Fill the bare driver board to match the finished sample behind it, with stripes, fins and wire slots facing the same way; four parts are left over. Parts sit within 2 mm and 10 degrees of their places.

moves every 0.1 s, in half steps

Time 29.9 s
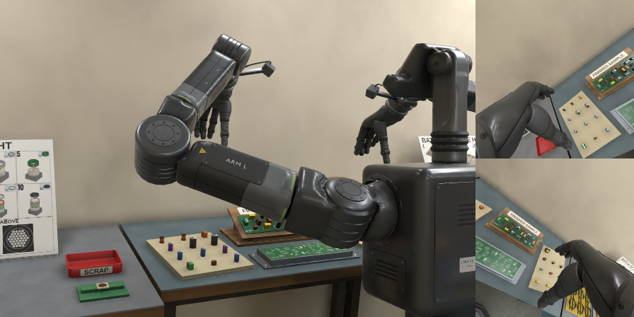C511 R590555580500600500461500592096t515488623i521606624m504606625r487607622l472604602e677521574 L489546555500600500539500408096t515512623i521394624m504394625r487393622l472396602e470539473

R503498499 L503498499
R503500499 L503500499
Re502494501 Le499494496
R503502499e503486499 L503500499e501486490
Re506478496 Le501478484
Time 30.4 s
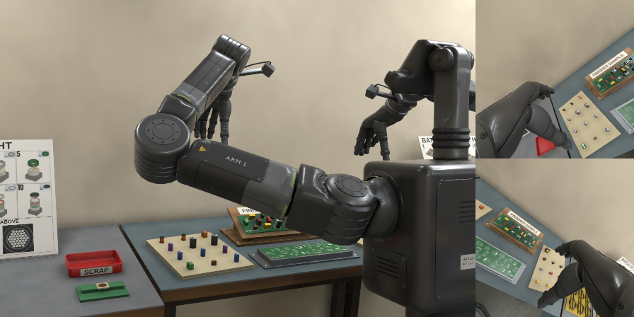C511 R590555581500600500461500592096t515488623i521606624m504606625r487607622l472604602e677520574 L489545555500600500539500408096t515512623i521394624m504394625r487393622l472396602e470538472

R503502499e506478496 Le502476482
Re506476496 Le502472482
R502498501e503474497 L502498501e501472484
Re503476497 Le502476486
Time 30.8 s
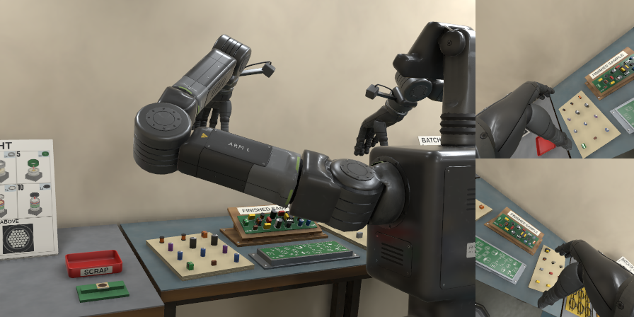C511 R590555581500600500461500592096t515488623i521606624m504606625r487607622l472604602e678515573 L489546555500600500539500408096t515512623i521394624m504394625r487393622l472396602e470533469

R503498499e503482497 L503496499e502480488
R503498497e503490499 Le502492492
R503496499
hold
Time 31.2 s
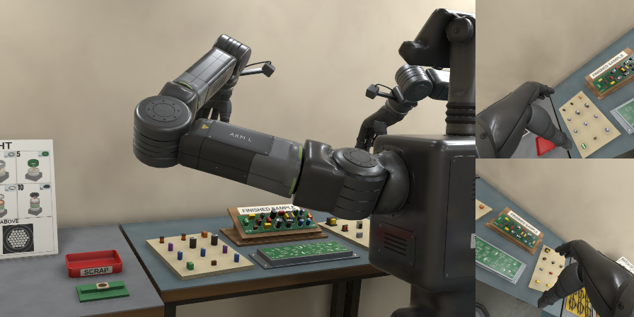C511 R591555580500600500461500592096t515488623i521606624m504606625r487607622l472604602e678512573 L489546555500600500539500408096t515512623i521394624m504394625r487393622l472396602e470530467

hold
hold
hold
Li499500500m500504500
Li498500500m500524497r500516501l500505502
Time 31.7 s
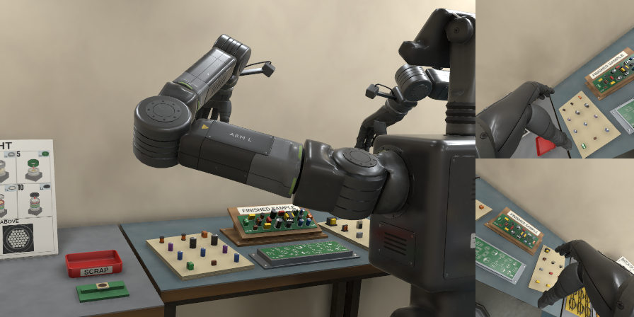C511 R590555581500600500461500592096t515488623i521606624m504606625r487607622l472604602e678512573 L489546555500600500539500408096t515512623i521394624m504395625r487393622l472396602e470530467

Li496500500m501550480r500543492l502529507
Li495500500m502554456r502562465l506558491
Lm502533457r503547448l507558463
Lm501512474l505532455
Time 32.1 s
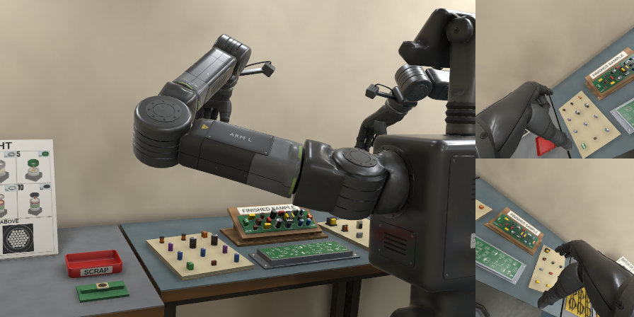C511 R590555581500600500461500592096t515488623i521606624m504606625r487607622l472604602e678512573 L489546555500600500539500408072t515512623i516395624m506454585r489457589l478455593e470530467

hold
Lm500501495l500499487
Lr500499496
Ri499500500m500496500 Ll500500497
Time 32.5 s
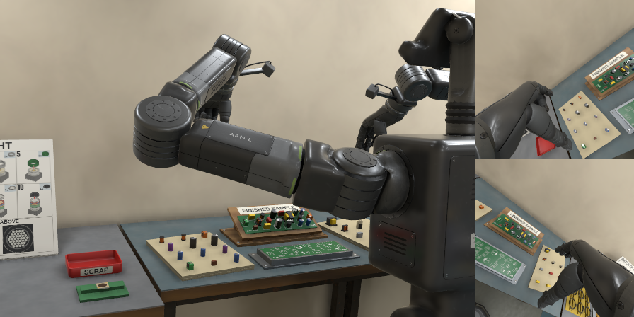C511 R590555581500600500461500592096t515488623i521606624m504606625r487607622l472604602e678512573 L489546555500600500539500408071t515512623i515396624m506456575r490460569l479461561e470530467

Ri497500500m500476497r500484501l500495502 Lr500500498
Ri496500500m501450480r500456492l502471507 Lr500500499
Ri495500500m502446456r502438465l506442491
Rm502467457r503453448l507442463
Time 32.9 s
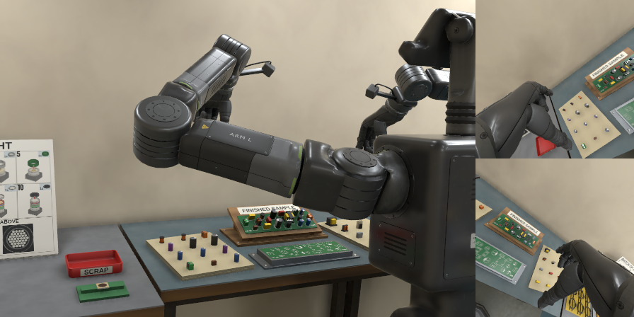C511 R590555581500600500461500592077t515488623i517605624m505555604r488560611l474571608e678512573 L489546555500600500539500408071t515512623i515396624m506456574r490460567l479461560e470530467

Rm501488474l505468455
Rr501497481l501493468
Rm500499495l500500490
Rr500501495l500501495
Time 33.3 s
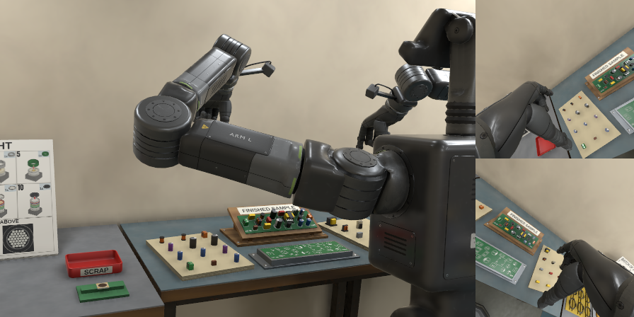C511 R590555581500600500461500592072t515488623i515605624m506544577r490539570l479538562e678512573 L489546555500600500539500408071t515512623i515396624m506456574r490460566l479461560e470530467

Rm500500497r500501496
Ri500498501 Li500501500
R506508506500506500500t500506502i500488502 L501506504500492500500t500494501i500506501
R510520520500516500500t500511501i500483501 L500522513500480500500t500489502i500511501
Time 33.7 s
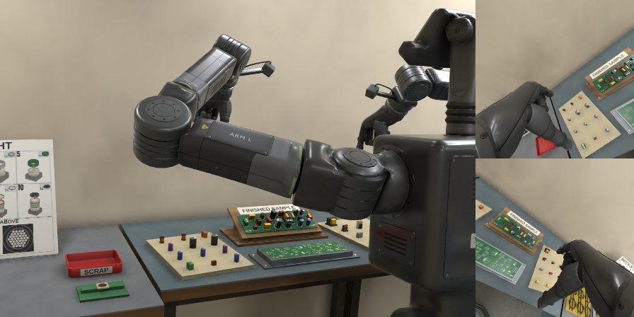C511 R591555581500600500462500593069t515489623i515601625m506544574r490540566l478539560e678512573 L489546556500600500540500408067t515511623i515401626m506456574r490460566l478461560e470530467

R518542542500534500500t500511501 L498546527500462500500t500488501i500508500
R525560565500550500500t500511500i500490500 L495570542500444500500t500487500i500505499
R532576582500560500500t500511500i500489500 L491588554499430502500t500490500i500507499
R535582593502566501500t500512500i500487500 L491596560499422502500t500489500i500509500e518506586
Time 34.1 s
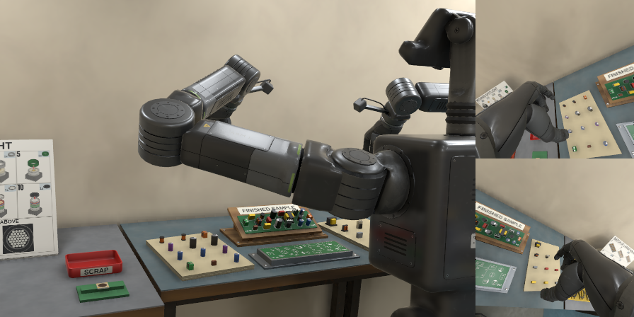C511 R595566592500600499491501600045t515504625i515583625m506544574r490540566l478539560e676517576 L488559563501600499569499427046t515495625i515411626m506456574r490460566l478461560e471532477

R539582595502568501500t500511500i500488500 L491598560501420503500t500489500i500510500
R539580595502570501500t500510500i500490500e469534519 L490598558501418503500t500490500i500511500
R537580592500570500500t500510500i500495500e464536520 L490600556502418501500t500491500i500511500
R535578593502568501500t500509500i500496500 L490596558502418501500t500491500i500513500
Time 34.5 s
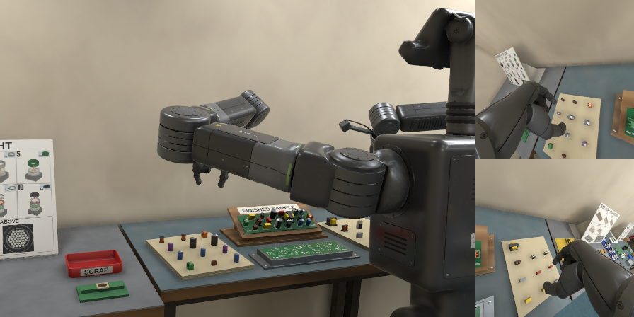C511 R602583611500600499538501593025t515517625i515571625m506544574r490540566l478539560e671524579 L486579575500600500597500475027t515483625i515425626m506456574r490460566l478461560e478536496

R535578591502568501500t500499500i500498500 L490596556500420500500t500491500i500506500
R537578592502568501500t500503499i500492499m500500499r500500499l501500499 L490598556499422502500t500495500i500504500
R534570583500560500500t500503500i500499500m500500501r499500500l501500500 L493588548501430503500t500496499i500508498m500500499r500500499l500500499
R528558570503552499500t500505500m500500501r500500501 L493576540501438503500t500498500i500503500m500501500l501500500
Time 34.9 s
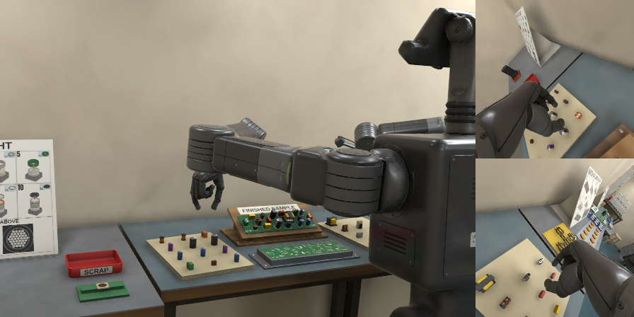C511 R609598629500600499574501567018t515522624i515566625m506544574r490540566l479539559e662534583 L484598586500600500596500527015t515475625i516434626m506456574r490460566l478461560e491546516

R519540550503538499500t500502500i499500500m500500501r500500501e456528507 L496552526502454501500t500497499i500504499
R513524532502524501500t500507498i500492498m500500498r500500498l500500499 L498532514502472501500t500491498i501508498m500500498r500500498l500499498
R506508515502512501500t500502500i500501500m500500499r500500499l500499500 L499514504502486501500t500499500i500501500m500499500r499500500l500499500
Rm500500501l500500501 Li499496501r500500501l500500501
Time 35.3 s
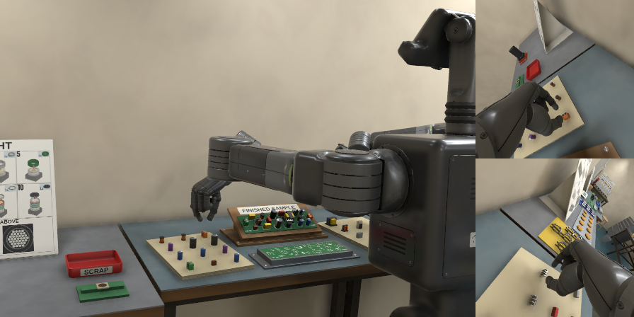C511 R612605637500600500586500551011t515527623i515563624m506543573r490540565l479539559e657538584 L483606590500600500588500548005t515469623i516441624m506457573r490460565l479460558e499551524

R501498498m500500501r500500501l500500501
Rt500499500 Lm500500501
hold
hold
hold
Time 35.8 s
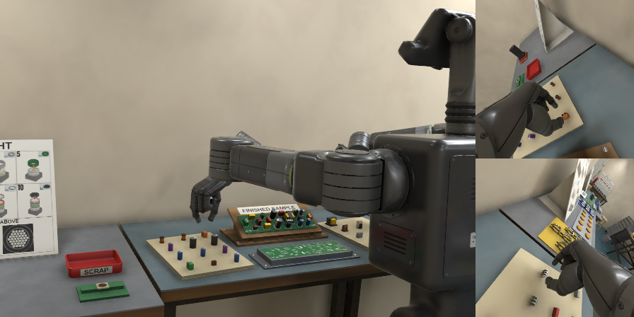C511 R612605637500600500586500551015t515525624i515568625m506543574r490540566l479539560e656538584 L483607590500600500587500549011t515472624i515435626m506456574r490460566l479461560e500551524

R499496496 L499496497
R499494496
hold
hold
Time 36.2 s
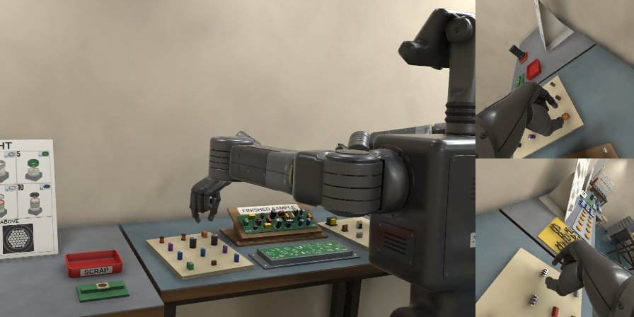C511 R612605637500600500586500551016t515525624i515568625m506543574r490540566l479539560e657538584 L483606591500600500587500549011t515472624i515435626m506456574r490460566l479461560e500551524

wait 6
R503508499 L503508497e504498506
R504520499 L504520495
R506530500 L504530495
R506532500 L501534496
